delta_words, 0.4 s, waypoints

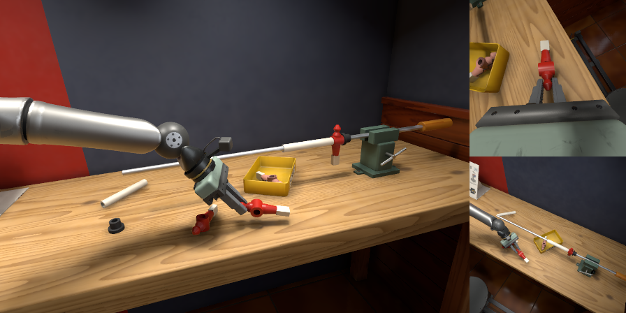R -8 333 563, 62 78 6, -7 13 -99, 17. Base. Camera 383, -2 35 94, 100 7 0

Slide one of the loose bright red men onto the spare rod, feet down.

R left 85 up 53 near 4 tipaway 19 cw 10 tipleft 13 close 17 B500500500
